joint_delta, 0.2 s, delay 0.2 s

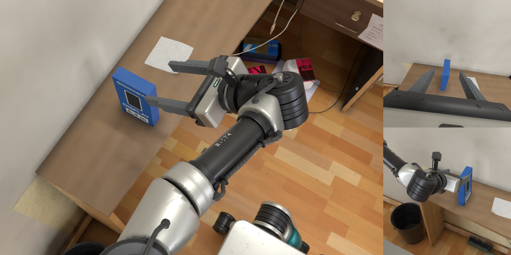R joints -18 80 -83 124 -42 -95 -108, 540 -264 907, 81 0 -58, 0 -100 0, 80. Torso joints 144. Camera 323 47 1625, 16 -33 -93, -87 -50 3

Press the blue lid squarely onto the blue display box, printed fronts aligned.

done
